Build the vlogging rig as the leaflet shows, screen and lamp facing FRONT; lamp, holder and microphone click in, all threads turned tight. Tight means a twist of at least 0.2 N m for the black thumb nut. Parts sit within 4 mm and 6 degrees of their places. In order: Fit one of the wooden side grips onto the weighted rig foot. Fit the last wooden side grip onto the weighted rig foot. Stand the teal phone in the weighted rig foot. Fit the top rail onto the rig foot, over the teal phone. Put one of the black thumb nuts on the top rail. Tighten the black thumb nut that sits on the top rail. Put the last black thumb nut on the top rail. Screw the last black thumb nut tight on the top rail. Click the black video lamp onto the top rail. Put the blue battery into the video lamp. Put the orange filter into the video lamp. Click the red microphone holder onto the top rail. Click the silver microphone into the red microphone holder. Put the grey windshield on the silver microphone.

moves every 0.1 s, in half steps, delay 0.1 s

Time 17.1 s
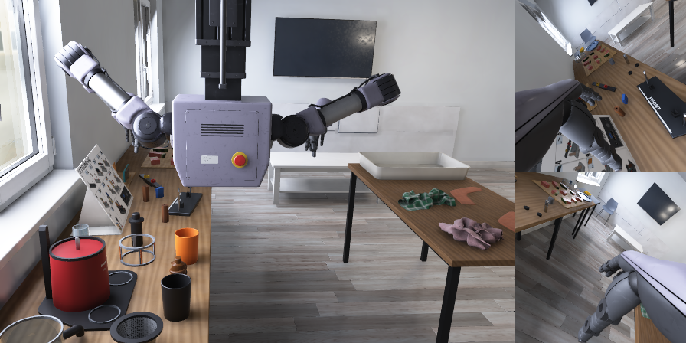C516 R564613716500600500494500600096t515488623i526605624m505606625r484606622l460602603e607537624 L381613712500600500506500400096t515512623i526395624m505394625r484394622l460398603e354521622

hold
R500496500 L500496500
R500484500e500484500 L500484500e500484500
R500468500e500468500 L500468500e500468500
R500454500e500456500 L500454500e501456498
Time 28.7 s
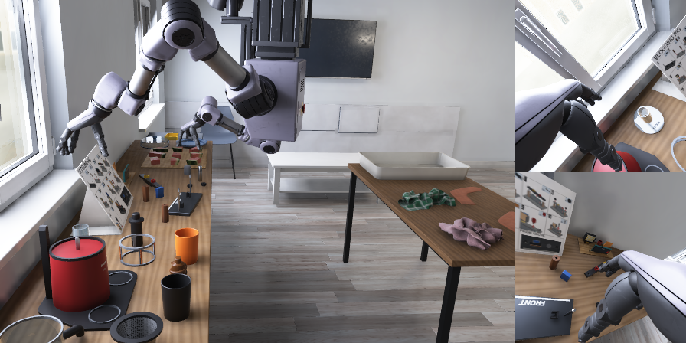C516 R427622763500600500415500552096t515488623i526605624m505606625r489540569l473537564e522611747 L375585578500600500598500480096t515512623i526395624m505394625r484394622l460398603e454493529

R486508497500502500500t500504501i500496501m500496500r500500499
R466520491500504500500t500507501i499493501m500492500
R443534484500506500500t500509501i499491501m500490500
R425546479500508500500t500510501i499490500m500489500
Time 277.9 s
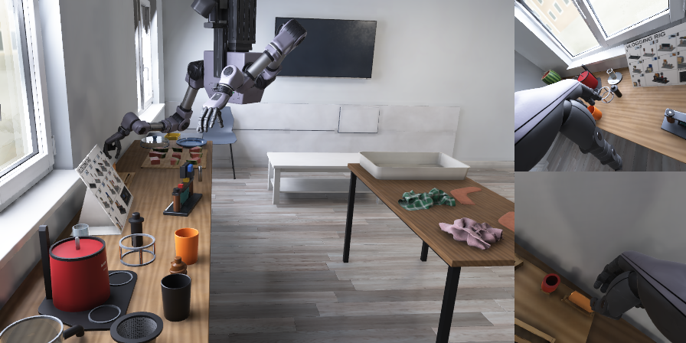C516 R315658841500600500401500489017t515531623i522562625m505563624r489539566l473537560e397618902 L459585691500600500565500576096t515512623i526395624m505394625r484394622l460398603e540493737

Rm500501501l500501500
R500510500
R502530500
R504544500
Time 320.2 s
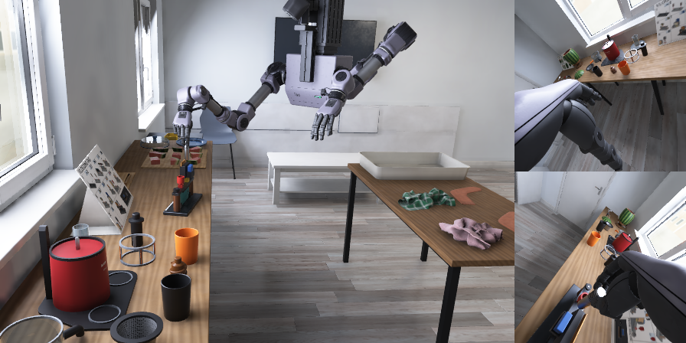C516 R427613736501600498494498400011t515533623i522559625m505559625r488543556l472540551e483599809 L567585668500600500564500577096t515512623i526395624m505394625r484394622l460398603e647493715

R474564444498512502500
R484558472498506504500
R490542494
R496524500500502502500
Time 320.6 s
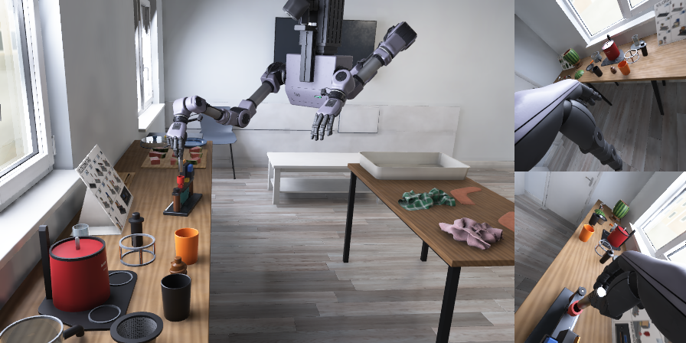C516 R423624726500600497486497401011t515533623i522559625m505559625r488543556l472540551e484593801 L567585668500600500564500577096t515512623i526395624m505394625r484394622l460398603e647493715

R498506500
hold
hold
hold
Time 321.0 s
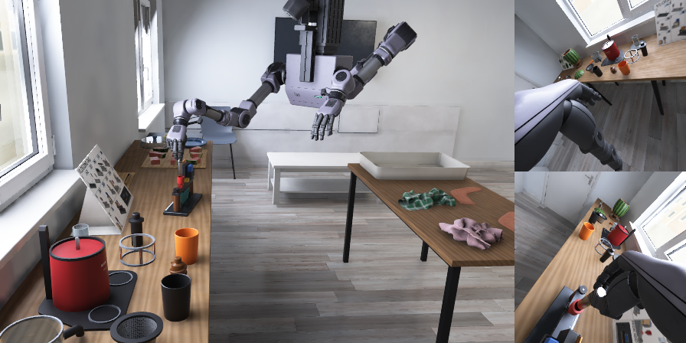C516 R423626726500600497486497401011t515533623i522559625m505559625r488543556l472540551e485594801 L567585668500600500564500577096t515512623i526395624m505394625r484394622l460398603e647493715

R500508502
R502514504498500500500
R504516504
R502514502
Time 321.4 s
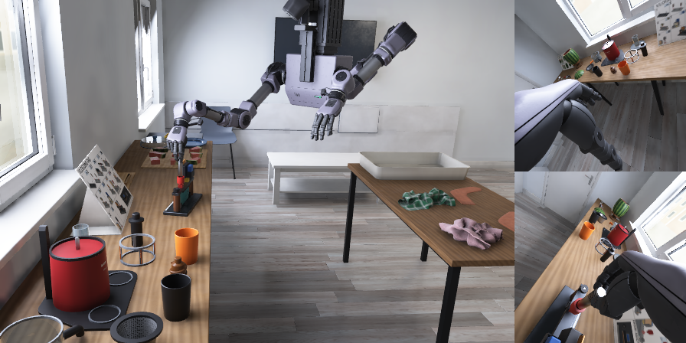C516 R423628726500600497486497401011t515533623i522559625m505559625r488543556l472540551e485595801 L567585668500600500564500577096t515512623i526395624m505394625r484394622l460398603e647493715

R500512500
R500512500
R500514500
R500514500
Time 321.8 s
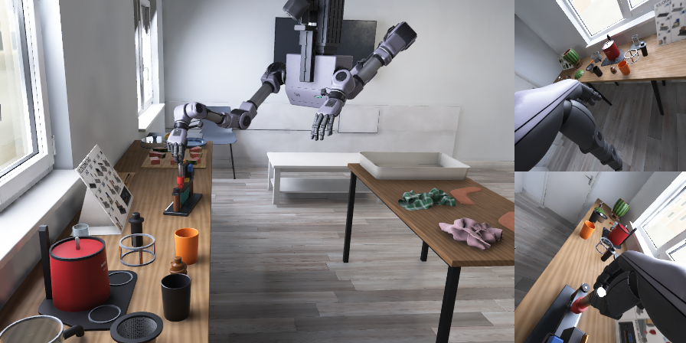C516 R423631726499600496486496401011t515533623i522559625m505559625r488543556l472540551e486596802 L567585668500600500564500577096t515512623i526395624m505394625r484394622l460398603e647493715

R500510500
hold
hold
hold
R500506500
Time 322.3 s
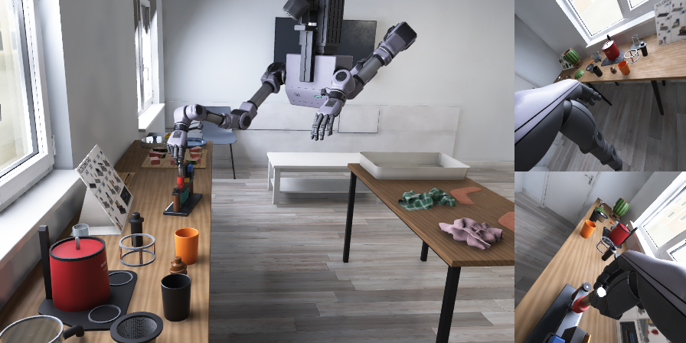C516 R423632726499600496486496401011t515533623i522559625m505559625r488543556l472540551e486596802 L567585668500600500564500577096t515512623i526395624m505394625r484394622l460398603e647493715

R500512500
R500514502
R500514502
R500516502
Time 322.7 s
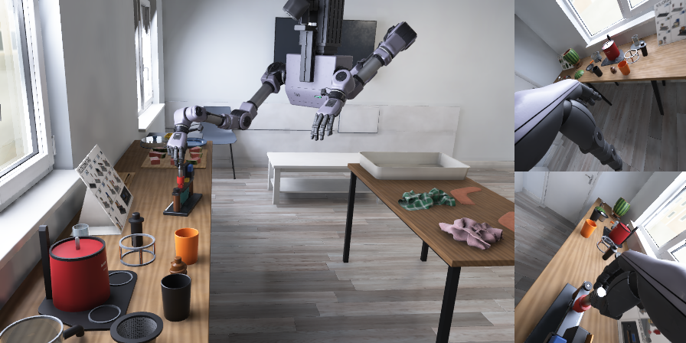C516 R423634726499600496486496401011t515533623i522559625m505559625r488543556l472540551e486596803 L567585668500600500564500577096t515512623i526395624m505394625r484394622l460398603e647493715

R502518504
R504524506
R506528508
R506528508
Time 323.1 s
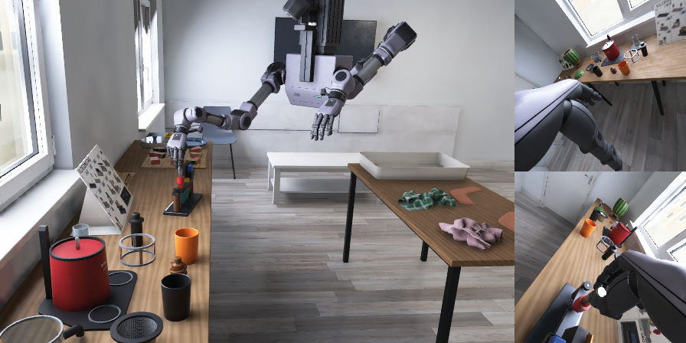C516 R422635726499600496486495401011t515533623i522559625m505559625r488543556l472540551e486597803 L567585668500600500564500577096t515512623i526395624m505394625r484394622l460398603e647493715

hold
hold
R506518506
R506510504
R504504502
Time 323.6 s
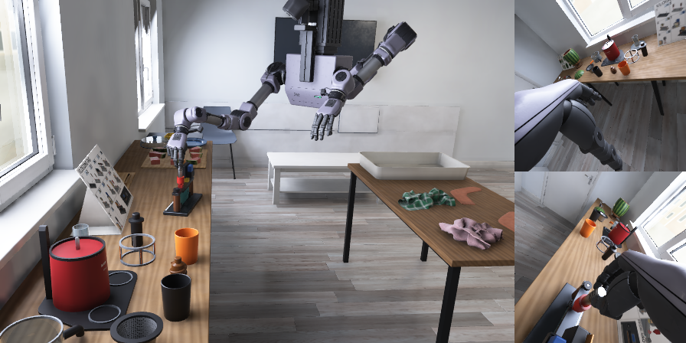C516 R423635726499600496486496401011t515533623i522559625m505559625r488543556l472540551e486597803 L567585668500600500564500577096t515512623i526395624m505394625r484394622l460398603e647493715

R502498502
R502496500
R500494500
hold
hold
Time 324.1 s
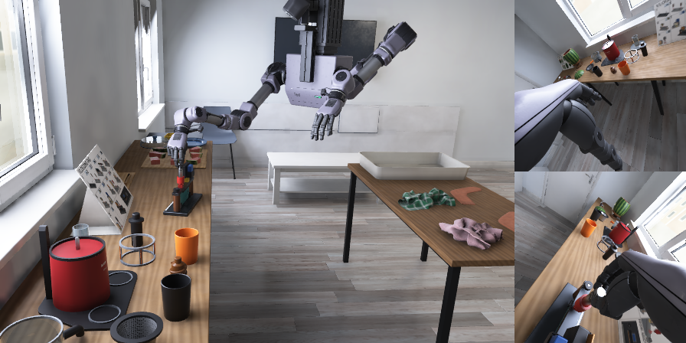C516 R423635726500600496486496401011t515533623i522559625m505559625r488543556l472540551e486596803 L567585668500600500564500577096t515512623i526395624m505394625r484394622l460398603e647493715

R500498500t503525490i499487495m500487494
R498500500t500501500i500499500m500499500
Rt500499500i500501500m500501500
R500496502
R502478502t500500499i500501499m500501499
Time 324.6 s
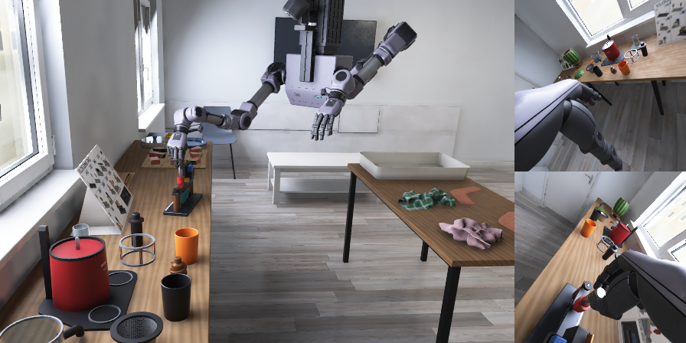C516 R423634726499600496486496401016t515530624i522561625m505561626r488543556l472540551e486596803 L567585668500600500564500577096t515512623i526395624m505394625r484394622l460398603e647493715

R500458504
R496450520t500496500i500504500m500504500
R496460544500498500500t500493501i501508501m500508500r500498505l500499504
R495480576500496500500t500491501i501511501m500511500r500497506
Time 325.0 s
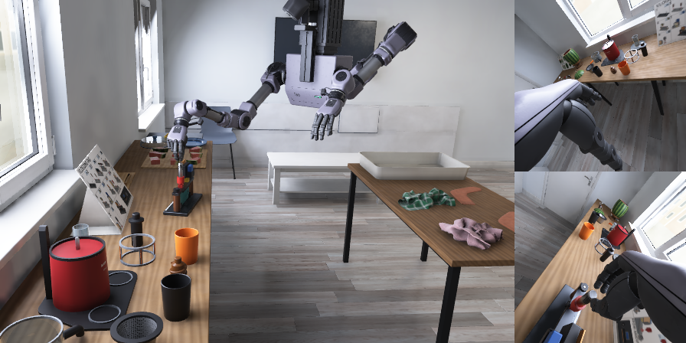C516 R422625731499600496486496401023t515527623i522565625m505565626r488542556l472540552e485598805 L567585668500600500564500577096t515512623i526395624m505394625r484394622l460398603e647493715

R491494598502496498500r500498508l500499504
R489502612502494498500m500504500r500499506l500499504
R491502612l500499504
R491502614502494500500r500500502
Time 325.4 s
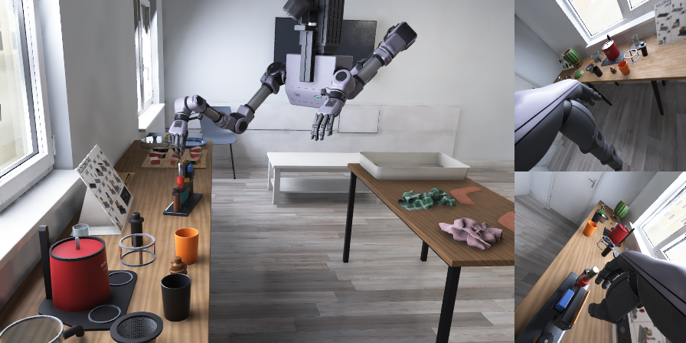C516 R421624752499600497489497401037t515521624i523573626m505573625r489540565l473538557e480605824 L567585668500600500564500577096t515512623i526395624m505394625r484394622l460398603e648493715

R491502614502494498500l500499502
R489502610
R489506612500496498500
R489516608500494500500
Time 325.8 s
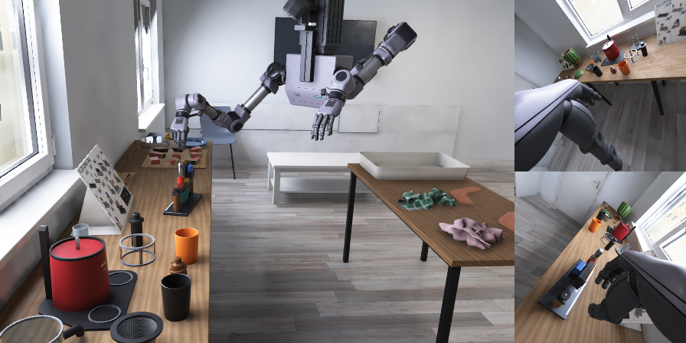C516 R419625776500600497493497400037t515521624i523573626m505573625r489540566l473537559e475606851 L567585668500600500564500577096t515512623i526395624m505394625r484394622l460398603e648493715

R489524608502494500500
R491534606502496498500
R491538606500496498500
R491542604500496498500
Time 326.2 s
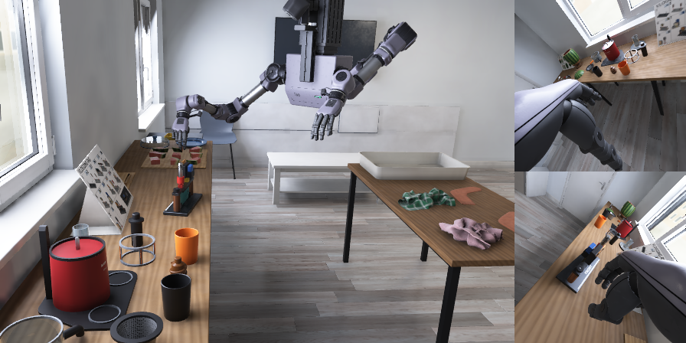C516 R417631798500600498496498400037t515521624i523573626m505573625r489540566l473537559e472596880 L567585668500600500564500577096t515512623i526395624m505394625r484394622l460398603e648493715

R491542604500496500500
R491540602500496500500
R491540604502496500500
R491542604502494500500
